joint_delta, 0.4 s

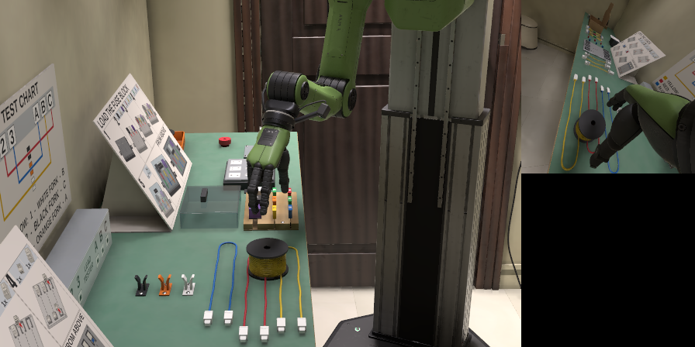R joints 12 2 102 -78 3, 545 -168 945, -1 0 -100, 100 -5 -1, 95, tips 15 -8 124, 24 102 126, 6 102 126, -10 40 66. Torso joints 835. Base. Camera 1747 403 1527, -83 -41 -37, -44 90 -2

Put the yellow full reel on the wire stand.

R545493331629489501t500500500i500500500m500500500r500501499 B500500500
